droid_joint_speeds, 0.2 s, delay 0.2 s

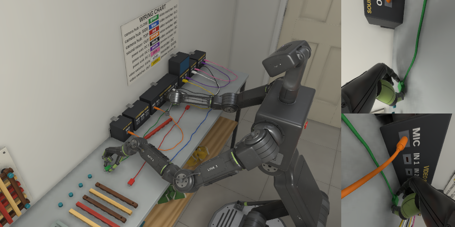R joints 53 0 -30 43 -29 -76 19, 670 -253 853, -10 -68 -73, 99 -15 0, 16, tips 15 25 124, 15 68 125, 6 44 75, -10 40 66, -21 39 60. L joints 47 28 -39 63 5 -53 -5, 686 369 853, 23 64 -73, -95 32 -1, 15, tips 14 -26 124, 15 -68 125, 6 -43 74, -10 -40 66, -21 -39 60. Torso joints 430. Base. Camera -58 1000 1911, 41 -67 -62, -86 -51 -1

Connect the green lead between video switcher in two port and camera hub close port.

[0.00, 0.00, 0.00, 0.00, 0.00, 0.00, 0.00, 0.92, 0.001, 0.013, 0.000, 0.002, -0.010, 0.002, 0.000, 0.000, 0.000, 0.000, 0.000, 0.000, 0.000, 0.000, 0.000, 0.00, -0.01, 0.00, 0.03, -0.01, -0.03, 0.01, 0.91, -0.005, -0.014, -0.001, -0.001, 0.010, 0.000, 0.000, 0.000, 0.000, 0.000, 0.000, 0.000, 0.000, 0.000, 0.000, 0.000, 0.000, 0.000, 0.00]
